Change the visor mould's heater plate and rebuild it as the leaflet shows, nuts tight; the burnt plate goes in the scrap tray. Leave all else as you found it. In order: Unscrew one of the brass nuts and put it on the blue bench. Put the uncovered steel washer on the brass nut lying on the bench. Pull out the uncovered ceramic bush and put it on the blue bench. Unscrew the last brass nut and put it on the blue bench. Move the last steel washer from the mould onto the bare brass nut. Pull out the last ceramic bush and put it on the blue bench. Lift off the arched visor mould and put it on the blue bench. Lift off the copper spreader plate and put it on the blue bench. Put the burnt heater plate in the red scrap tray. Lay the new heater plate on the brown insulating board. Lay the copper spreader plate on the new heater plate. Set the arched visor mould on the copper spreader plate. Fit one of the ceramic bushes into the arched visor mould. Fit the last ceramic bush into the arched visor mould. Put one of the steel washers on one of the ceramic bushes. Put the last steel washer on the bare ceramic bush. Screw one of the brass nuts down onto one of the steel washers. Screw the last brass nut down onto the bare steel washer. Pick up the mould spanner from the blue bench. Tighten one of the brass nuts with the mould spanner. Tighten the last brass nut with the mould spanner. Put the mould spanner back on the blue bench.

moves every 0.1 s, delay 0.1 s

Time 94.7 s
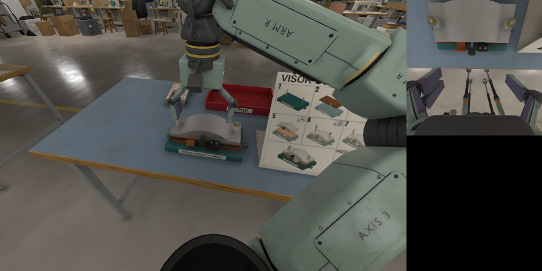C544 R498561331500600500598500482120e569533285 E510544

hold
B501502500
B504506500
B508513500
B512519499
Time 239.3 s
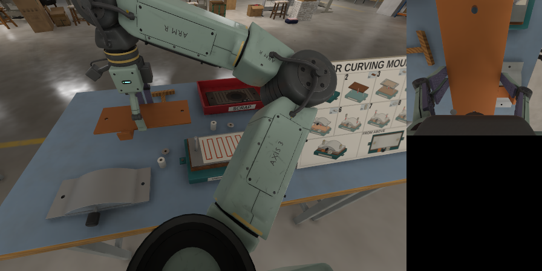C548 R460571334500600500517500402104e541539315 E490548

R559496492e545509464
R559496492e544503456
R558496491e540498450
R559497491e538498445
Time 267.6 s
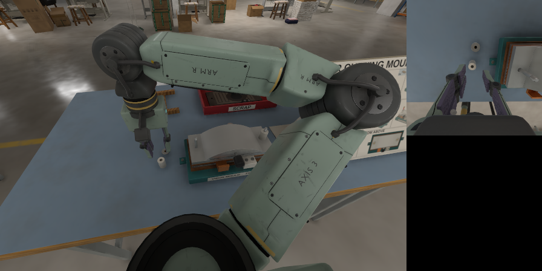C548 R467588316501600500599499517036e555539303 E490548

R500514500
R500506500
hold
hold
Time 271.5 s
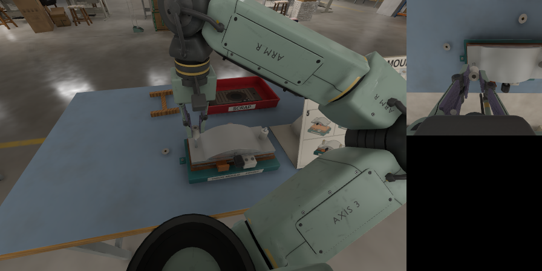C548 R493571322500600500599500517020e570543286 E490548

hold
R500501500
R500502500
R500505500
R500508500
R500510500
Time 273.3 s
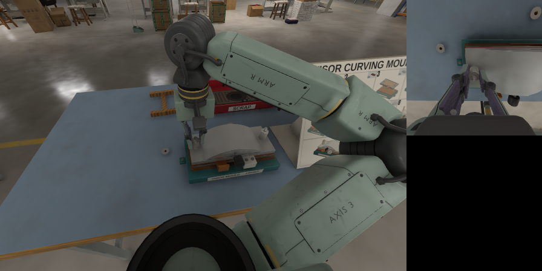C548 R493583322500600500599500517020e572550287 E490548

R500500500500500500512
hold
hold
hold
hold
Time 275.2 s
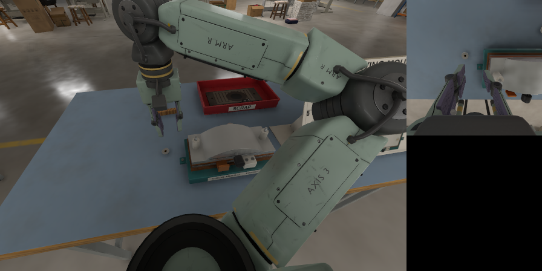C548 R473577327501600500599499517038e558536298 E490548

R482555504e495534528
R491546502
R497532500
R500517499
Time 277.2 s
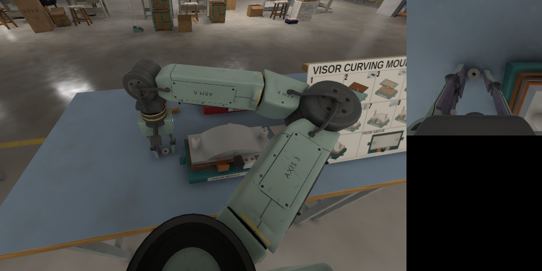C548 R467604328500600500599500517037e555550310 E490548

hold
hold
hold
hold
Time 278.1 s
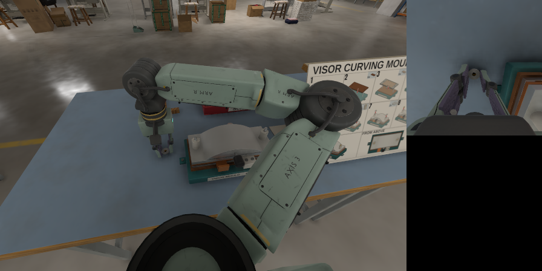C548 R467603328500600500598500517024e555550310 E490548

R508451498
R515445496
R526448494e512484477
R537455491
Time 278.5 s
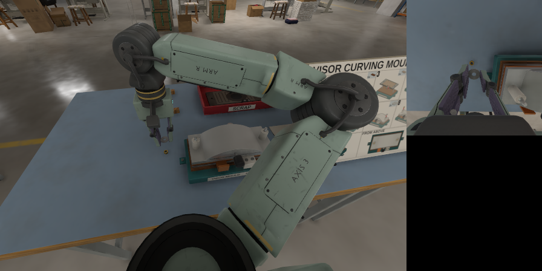C548 R470585328500600500599500517024e556543306 E490548

R545469489
R549482488e529504462
R539500490e525501462
R526512493e518503471
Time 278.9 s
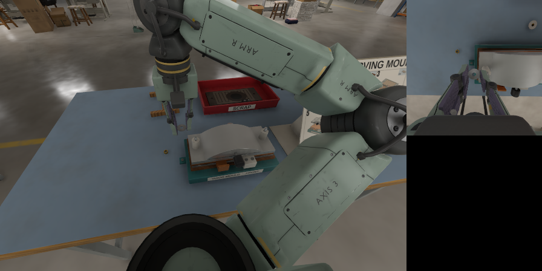C548 R484571324499600501599501517024e565543293 E490548

R512517497e510507487
R504515500
R500508500
hold
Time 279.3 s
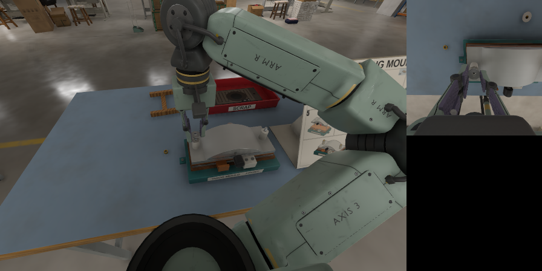C548 R493575322500600500598500517024e571545285 E490548

hold
hold
R500501500
R500502500
R500505500
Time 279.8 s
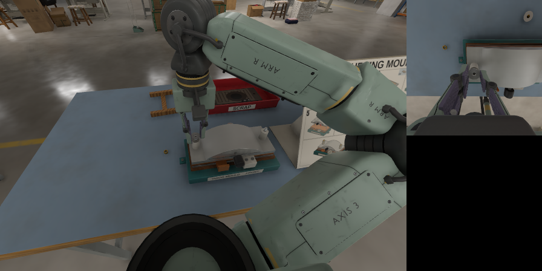C548 R493577322500600500599500517024e571545286 E490548

R500508500
R500509500
R500508500
hold
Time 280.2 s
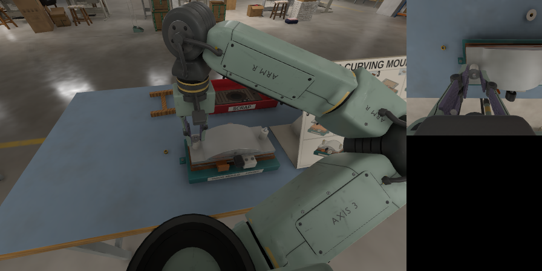C548 R493580322500600500599500517024e571546286 E490548

R500502500
hold
hold
R500502500500500500510
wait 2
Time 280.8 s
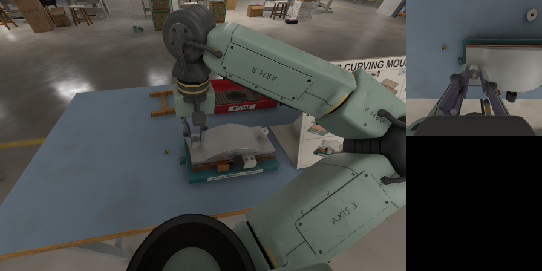C548 R493580322500600500599500517025e571547286 E490548

hold
hold
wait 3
R500488500
R501476501500501500504
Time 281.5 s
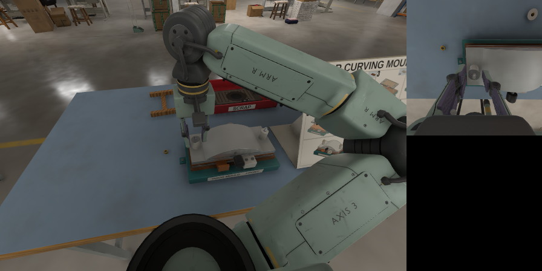C548 R493581322500600500599500517034e571547286 E490548

R506472507500503500500e496486497
R512479514500507500500e498489495
R523489527500513500500e501495493
R531496538500519500500e502499494
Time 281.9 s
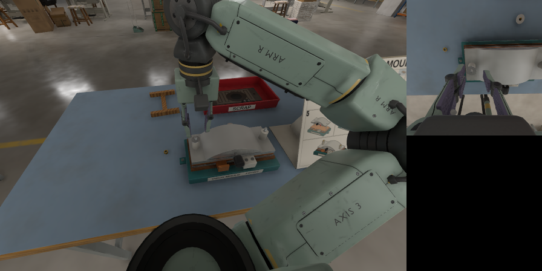C548 R495572325500600500599500513038e570543285 E490548

R538500545500522500500e502500496
R538503546500523500500e500499499
R537509544500522499500
R537517544501522499500
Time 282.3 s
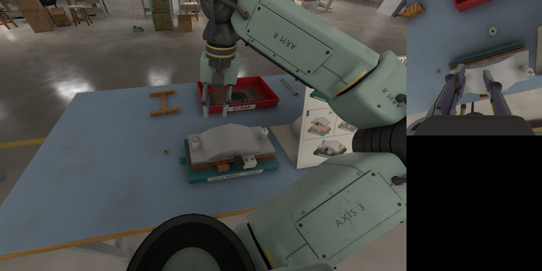C548 R509571341499600499599501484038e571543283 E490548

R532529538501519499500
R527540532501516500500
R518549523501511500500
R511551514501507499500
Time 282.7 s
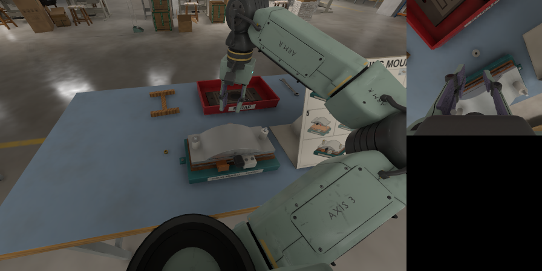C548 R523581357499600499591500458038e571547286 E490548

R504543506
R501529502
R500513501
R500505500
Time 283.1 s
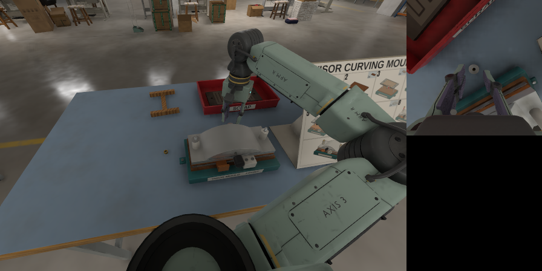C548 R525597360500600499588500453038e574555286 E490548

hold
hold
hold
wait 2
R500504500
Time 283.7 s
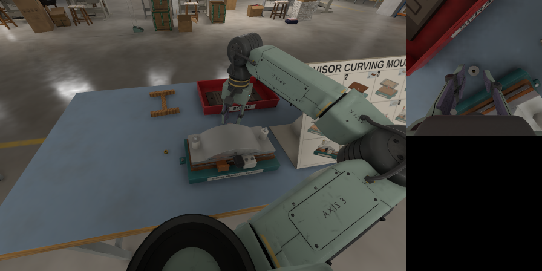C548 R525599361500600500588500453038e574556286 E490548

R500509500
R500511500
R500510500
R500506500
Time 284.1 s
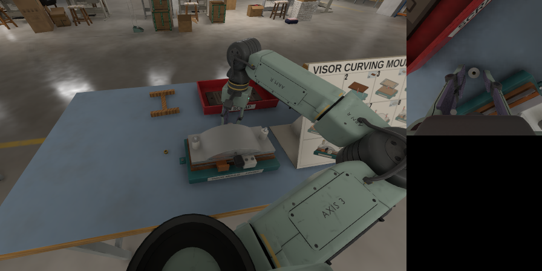C548 R525603361500600500588500453038e574557286 E490548

hold
hold
R500500500500500500476
hold
hold
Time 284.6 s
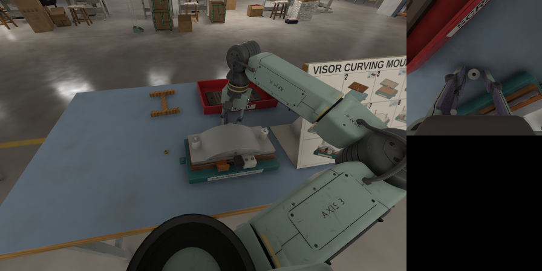C548 R525604361500600500588500453038e575558286 E490548

hold
hold
hold
hold
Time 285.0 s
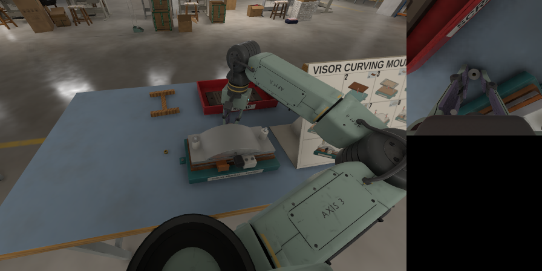C548 R525604361500600500588500453024e575558286 E490548

hold
R500498500
R500494500
R501481499
R502468498
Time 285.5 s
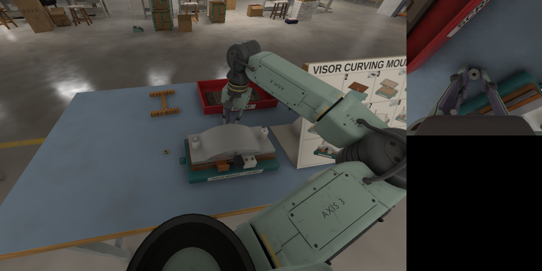C548 R525603361500600500588500453024e575557286 E490548

R505456493
R508451488
R514451479e500476480
R518457472e504480472
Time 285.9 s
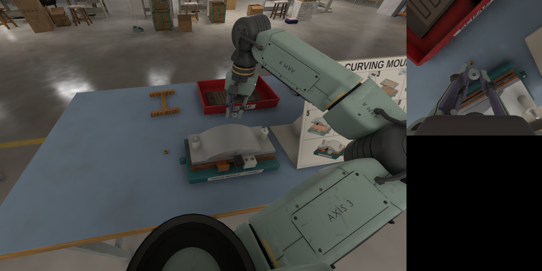C548 R527587358500600500588500453024e573550284 E490548

R523466464
R527476459e511494458
R528486457e508489449
R527494458e507493449
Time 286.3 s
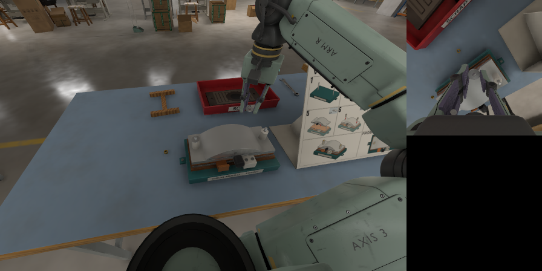C548 R534573347500600501588500453024e576544270 E490548

R520506469e506501462
R512516482
R505518493
R502513497
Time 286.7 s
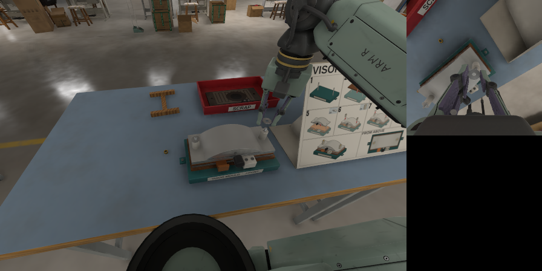C548 R544573332500600500588500453024e579544254 E490548

R500507499
hold
hold
hold
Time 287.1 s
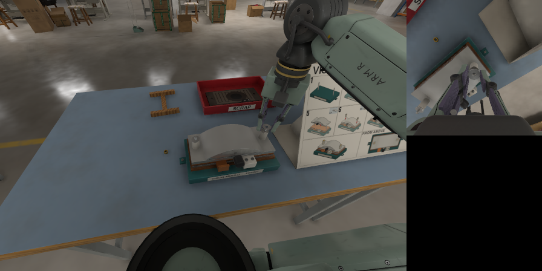C548 R545577331500600500588500453024e580546253 E490548

hold
R500502500
R500505500
R500508500
R500509500
R500508500
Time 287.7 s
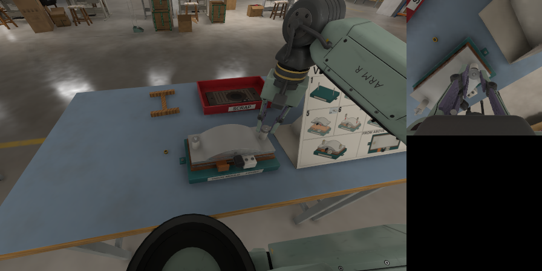C548 R545579331500600500588500453024e580547253 E490548

R500505500
hold
hold
R500502500500500500510
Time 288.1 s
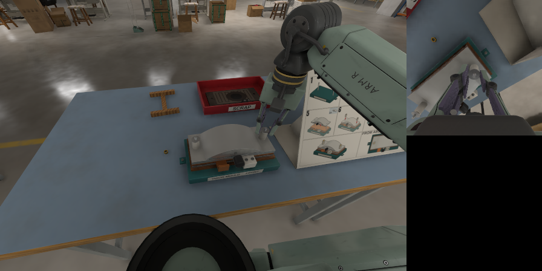C548 R545581331500600500588500453024e581548253 E490548

hold
hold
hold
hold
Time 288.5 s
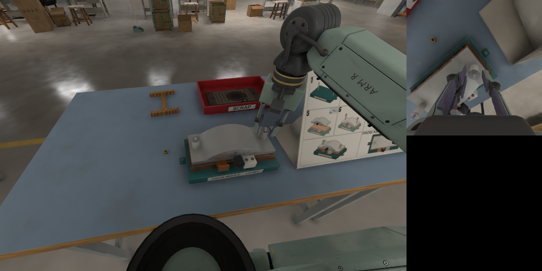C548 R545581331500600500588500453034e581548253 E490548

hold
R500487500
R500476501500500500492
R496472507500499500500
R490479516
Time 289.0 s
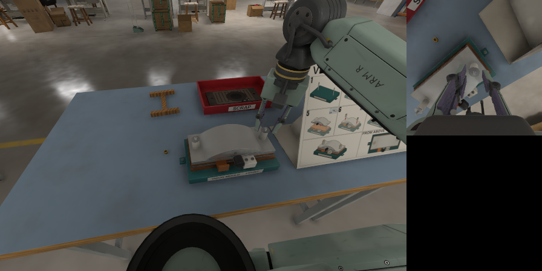C548 R545576331500600500588500453033e580546253 E490548

R481490529500497500500e490486532
R475500540500496500500e488489542
R471510546500496500500e487495547
R472519545500496500500e487502546
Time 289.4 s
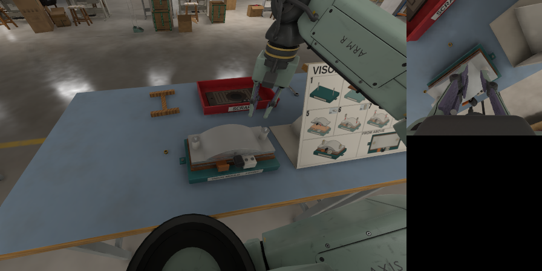C548 R538571341500600500590500456026e576541265 E490548

R475531540501496500500
R480540531501497500500
R486549522501498500500
R492550513
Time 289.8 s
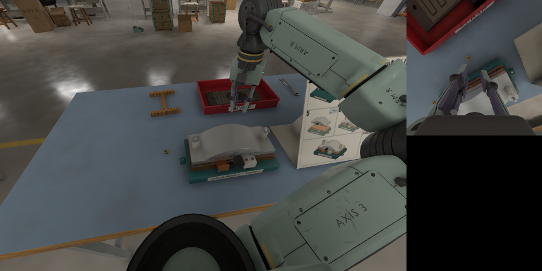C548 R529580356500600499592500460026e572544282 E490548

R496542505
R498528502
R500513500
hold
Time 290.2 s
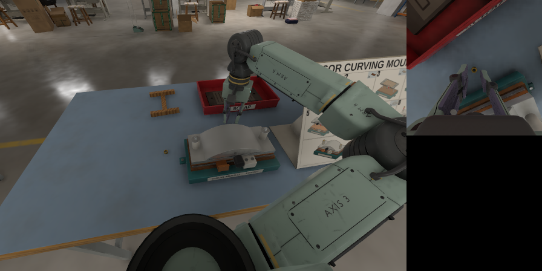C548 R525599361500600499592500461026e573551286 E490548

hold
hold
hold
R500500500500499500500
hold
